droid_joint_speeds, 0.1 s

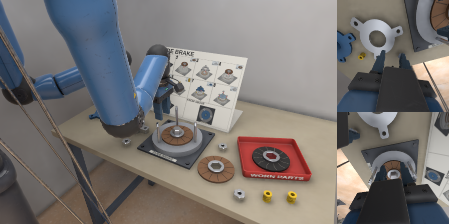R joints -25 7 97 0 -105 -72, 438 -47 107, 0 -1 -100, 99 13 0, 41. L joints -28 -5 108 0 -103 4, 367 63 94, 0 0 -100, -41 -91 1, 41. Torso joints 830. Base. Camera -140 -574 586, 65 56 -52, 63 -77 -4

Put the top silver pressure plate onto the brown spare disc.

[-0.53, 0.14, -0.59, 0.00, 0.45, 0.53, 0.57, 0.50, -0.42, 0.10, 0.00, 0.31, -0.50, 0.56, 0.000, 0.000, 0.000, 0.00]
